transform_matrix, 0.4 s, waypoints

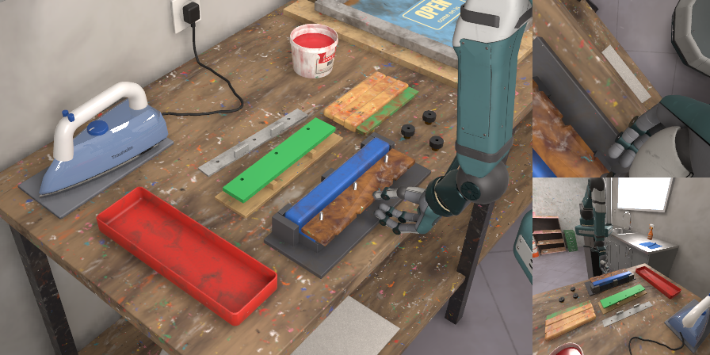R 419 262 52, 71 65 -28, -15 -26 -96, 18, tips 15 31 124, 21 63 125, 4 64 125. Base. Camera -442 640 955, 72 -14 -67, -20 -98 -1
matrix: 0.691 -0.149 0.707 0.419 -0.717 -0.256 0.648 0.262 0.085 -0.955 -0.284 0.052; gripper: 0.018; thumb: 0.015 0.031 0.124; index: 0.021 0.063 0.125; middle: 0.004 0.064 0.125
base: 0.000 0.000 0.000

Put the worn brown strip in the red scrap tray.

matrix: 0.693 -0.149 0.705 0.429 -0.716 -0.258 0.649 0.269 0.085 -0.955 -0.286 0.051; gripper: 0.011; thumb: 0.015 0.036 0.124; index: 0.021 0.059 0.125; middle: 0.004 0.060 0.125
